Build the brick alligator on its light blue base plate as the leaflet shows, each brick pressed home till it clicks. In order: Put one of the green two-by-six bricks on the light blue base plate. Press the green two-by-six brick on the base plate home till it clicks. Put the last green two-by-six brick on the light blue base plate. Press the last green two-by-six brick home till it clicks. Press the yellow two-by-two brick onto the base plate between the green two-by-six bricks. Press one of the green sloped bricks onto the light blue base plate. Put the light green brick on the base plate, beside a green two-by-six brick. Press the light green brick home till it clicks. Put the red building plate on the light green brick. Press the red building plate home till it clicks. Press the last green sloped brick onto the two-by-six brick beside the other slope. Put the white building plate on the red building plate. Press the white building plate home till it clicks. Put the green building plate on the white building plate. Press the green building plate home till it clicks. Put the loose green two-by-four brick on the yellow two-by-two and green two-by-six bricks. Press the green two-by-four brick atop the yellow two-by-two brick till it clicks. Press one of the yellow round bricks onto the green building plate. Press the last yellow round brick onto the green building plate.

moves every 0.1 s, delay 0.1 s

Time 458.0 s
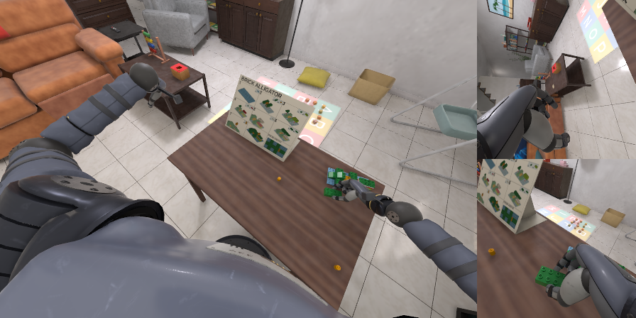C558 R604660309458590512528501596014t515526624i515566625m506545563r490542556l478542551e629589206 L413609389443582510482500402034t515487624i515420625m506456574r490460566l479461559e387580297

R542500531501503499500
R544502528500503499500
R545505524500503498500
R540507519
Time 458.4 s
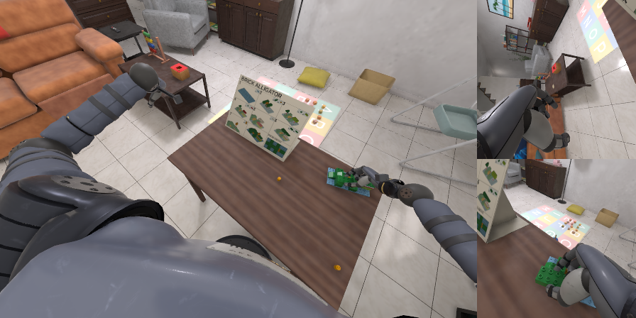C558 R622660323460590513532500595014t515526624i515566625m506545563r490543556l478542551e628592218 L413609389443582510482500402034t515487624i515420625m506456574r490460566l479461559e387580297

R534509513500501499500
R524510508500501499500
R513510504
R505506501500501499500
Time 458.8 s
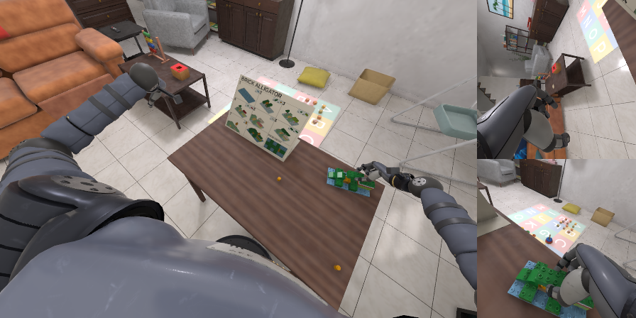C558 R637664330461591514534500594014t515526624i515566625m506545563r490543556l478542551e623596230 L413609389443582510482500402034t515487624i515420625m506456574r490460566l479461559e387580297

hold
hold
hold
R500504500500499499500
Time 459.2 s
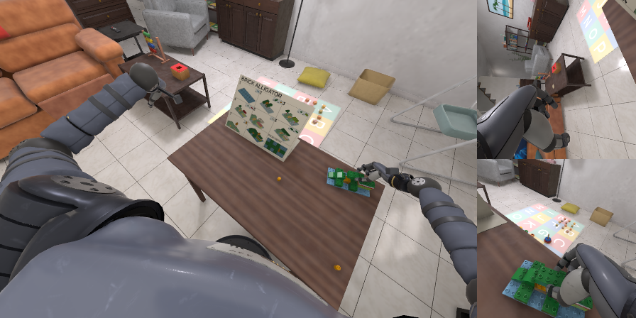C558 R638665330461591514534500594014t515526624i515566625m506545563r490543556l478542551e623597230 L413609389443582510482500402034t515487624i515420625m506456574r490460566l479461559e387580297

R500507500
R499506500
R498502501
hold
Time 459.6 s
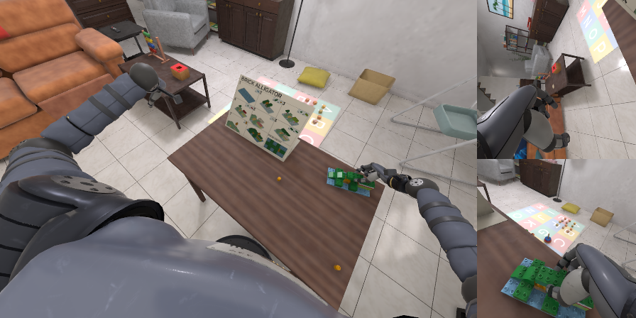C558 R638668330462591514534500594014t515526624i515566625m506545563r490543556l478542551e622598231 L413609389443582510482500402034t515487624i515420625m506456574r490460566l479461559e387580297

R498501500
R498502500501499501500
R498504501
R500505500501500503500
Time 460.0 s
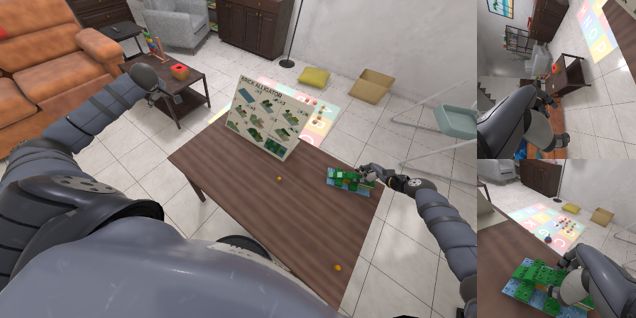C558 R637668331461591515533499594014t515526624i515566625m506545563r490543556l478542551e622599232 L413609389443582510482500402034t515487624i515420625m506456574r490460566l479461559e387580298

R501505499501501504500t502531488
R501505499501500504500
R501505499501500503500
R502505499
